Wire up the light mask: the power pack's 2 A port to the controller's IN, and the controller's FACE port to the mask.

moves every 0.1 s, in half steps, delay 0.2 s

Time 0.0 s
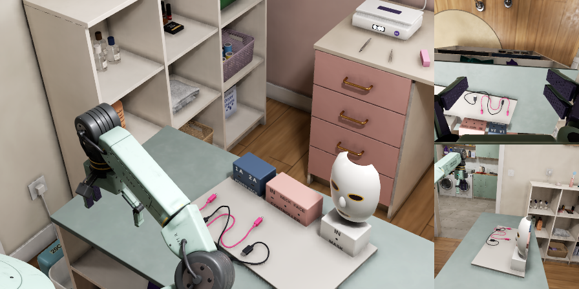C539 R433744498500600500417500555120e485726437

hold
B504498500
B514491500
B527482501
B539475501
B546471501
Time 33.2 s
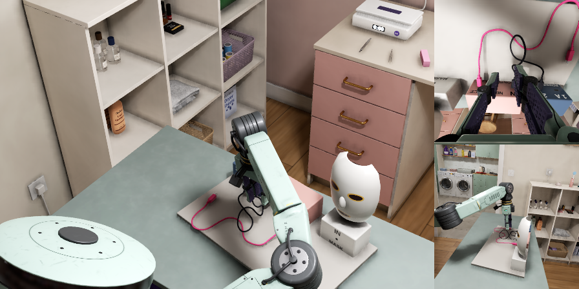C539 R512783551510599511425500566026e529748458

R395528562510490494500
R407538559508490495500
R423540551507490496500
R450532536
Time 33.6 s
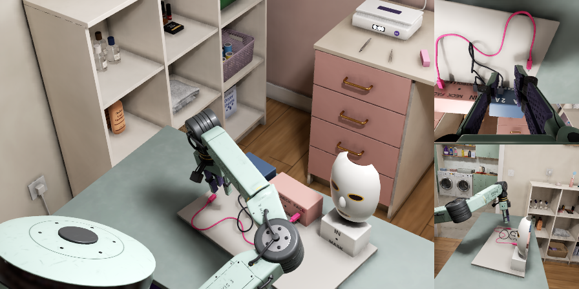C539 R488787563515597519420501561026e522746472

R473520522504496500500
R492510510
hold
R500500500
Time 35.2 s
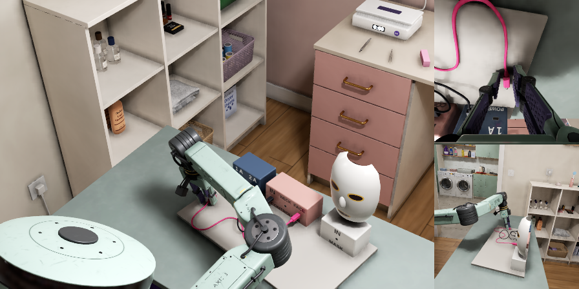C539 R480806573518596521422500563022e516754483

hold
hold
hold
hold
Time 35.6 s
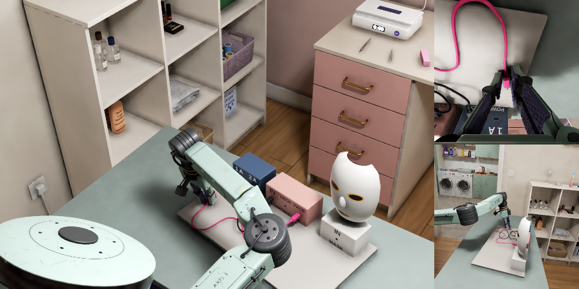C539 R480806573518596521423500563012e516754483

hold
hold
hold
R498486494
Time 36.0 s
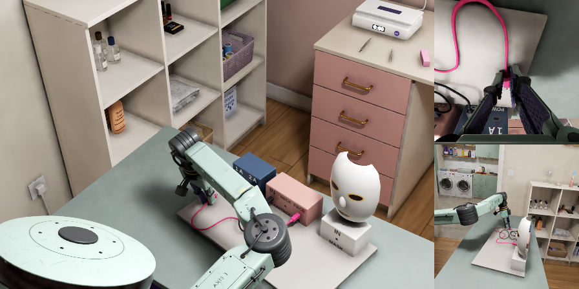C539 R480806573518596521423500563011e516754483

R497470483
R497448457
R502436428498502501500
R515440403498504501500e538472429
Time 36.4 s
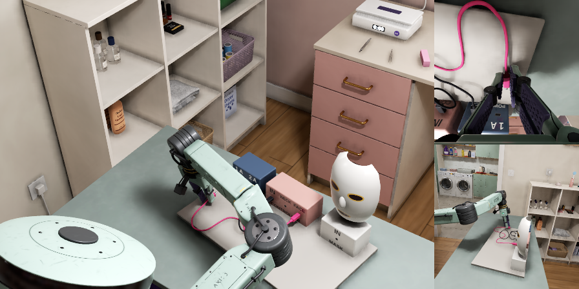C539 R480802571518596521423500563011e517752482

R529450389498506501500
R549464386498506501500
R564476388
R580490398497504499500
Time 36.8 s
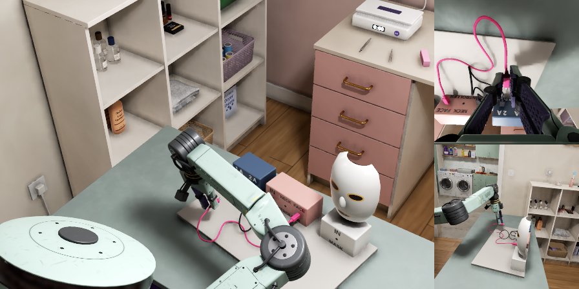C539 R484790550518596522424500565011e524746467

R592500406497506499500
R604508418
R611514428498504501500
R619520437
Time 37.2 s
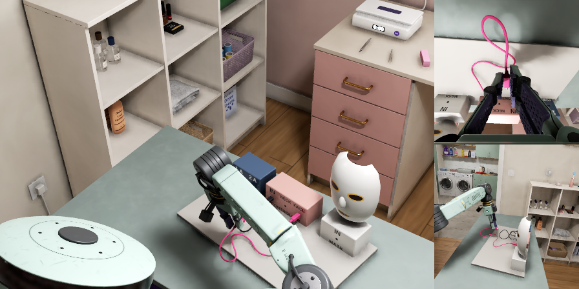C539 R502788529519596521426500568011e534747442

R622524449499504498500
R623528463499506498500
R623530477499506498500
R617530495499506498500
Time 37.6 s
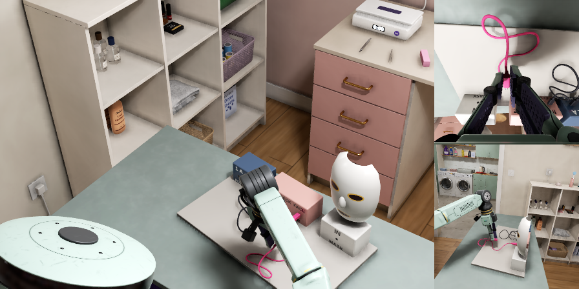C539 R527792517519596520428500569011e538755421

R604530510
R572520521501502497500
R540512522501502497500
R519504514
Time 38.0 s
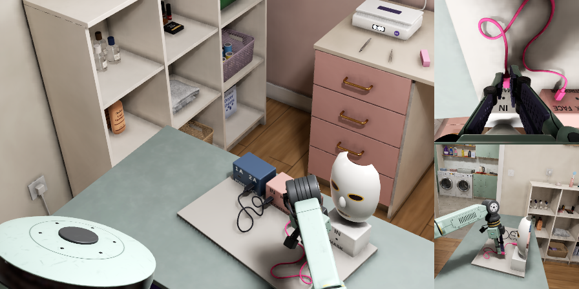C539 R551799516519596518430500572011e539761416

hold
hold
hold
hold
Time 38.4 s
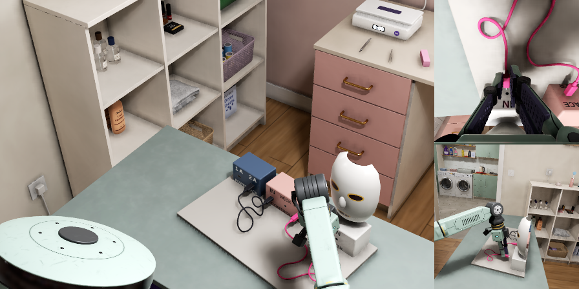C539 R554800518520596518431501572011e539761419

R503500505
R505500508
R506500510
R508500509
R510500508
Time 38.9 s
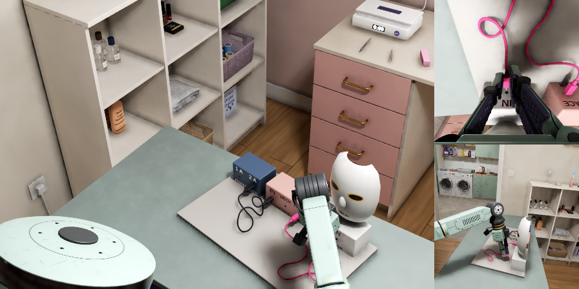C539 R555800519520596519431501572011e539761420

R510500508
R507500507
R507500507
R507500507502500499500
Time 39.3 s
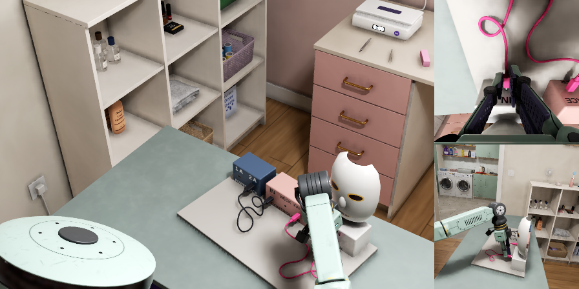C539 R557800521520596518431501572011e539761422

R510500508
R511500510
R512500511
hold
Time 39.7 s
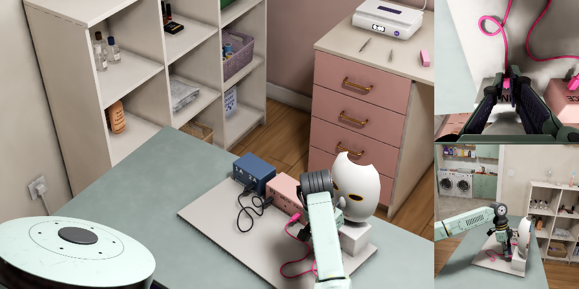C539 R558800522520596518431501572011e539761423

hold
R501500502
R497500499e501508494
R496500498
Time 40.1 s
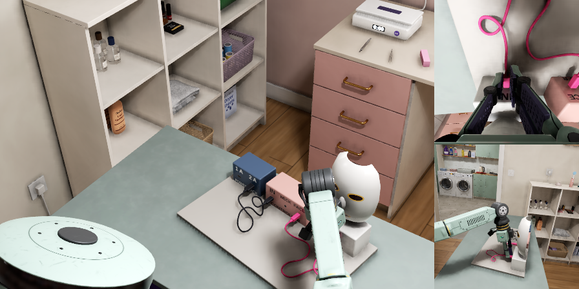C539 R558800523520596518431501572011e539761424

hold
hold
R500500500500500500500
hold
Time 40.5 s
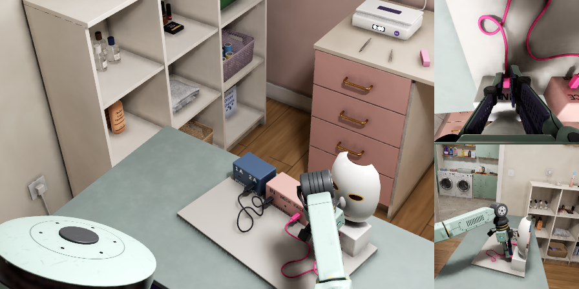C539 R558800523521596519431501572011e539762423

hold
hold
R500500500500500500514
R500500500500500500513
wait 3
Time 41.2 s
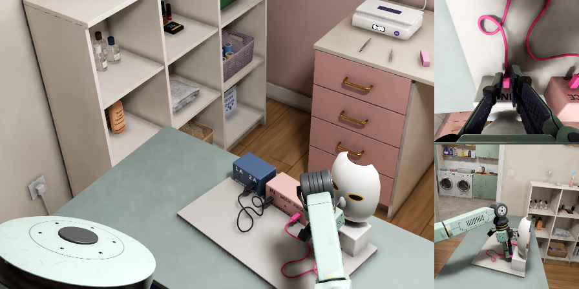C539 R558800523521596519431501572016e539762423

hold
R496496498
R489488490499500503500
R480476480
R464460466
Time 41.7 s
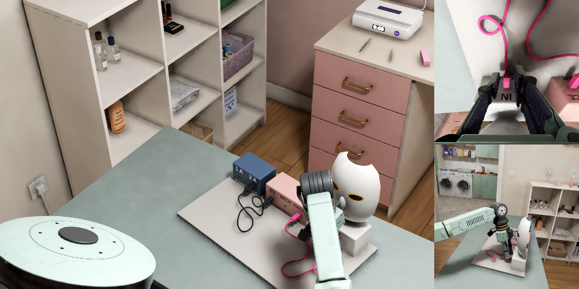C539 R558800523521596519431501572024e539762423

R453446456
R448442452
R454450458
R467464471
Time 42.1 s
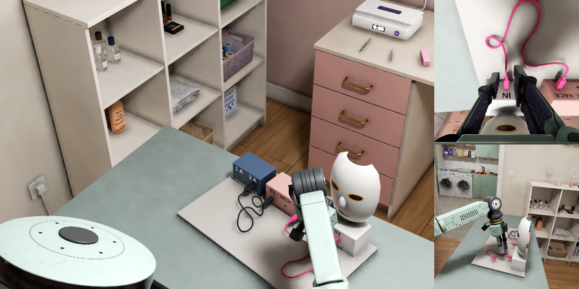C539 R551791516520596519431500572024e538758417

R482480483
R493492493
hold
hold
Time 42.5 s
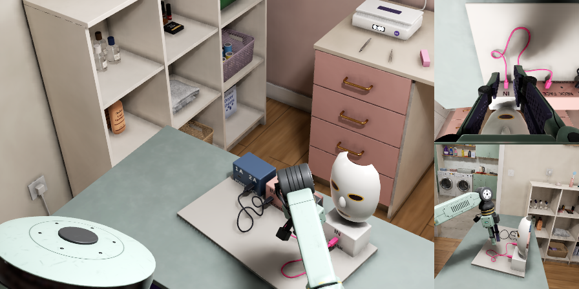C539 R544783509520596519431500572024e536754412

hold
hold
hold
hold
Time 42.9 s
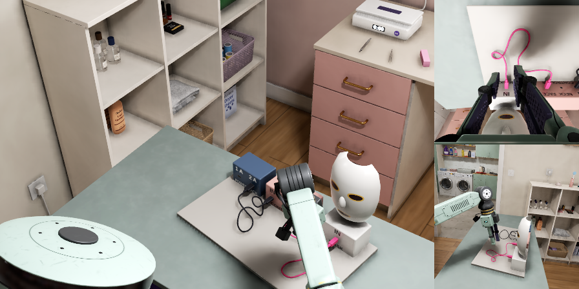C539 R544783509520596519431500572024e536754412

hold
hold
hold
hold
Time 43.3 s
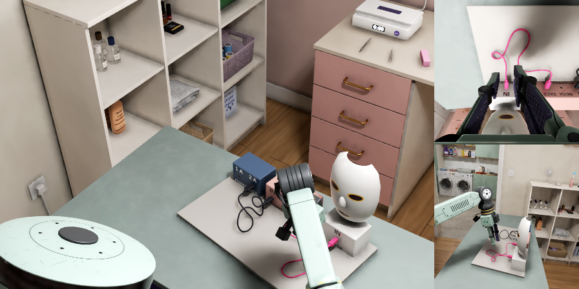C539 R544783509520596519431500572024e536754412

done
